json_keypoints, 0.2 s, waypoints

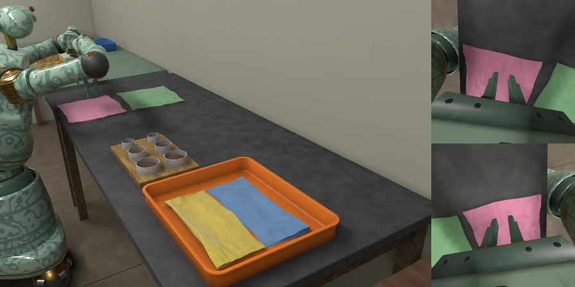R 431 -126 108, 0 -1 -100, -100 1 0, 22. L 437 122 110, -2 0 -100, 100 -2 -2, 22. Base. Camera 84 -1822 606, 44 80 -41, 87 -50 -4
{"right": {"points": [431.1, -125.3, 228.3, 452.2, -126.2, 108.3, 409.9, -125.9, 108.3]}, "left": {"points": [439.6, 121.6, 229.9, 458.6, 121.4, 109.5, 416.3, 122.1, 110.3]}, "base": [0.0, 0.0, 0.000]}

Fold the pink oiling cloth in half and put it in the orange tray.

{"right": {"points": [429.2, -126.5, 228.0, 451.8, -127.0, 108.3, 409.5, -126.6, 107.7]}, "left": {"points": [438.5, 120.3, 230.2, 458.5, 120.4, 110.0, 416.2, 121.1, 110.4]}, "base": [0.1, 7.6, 0.000]}
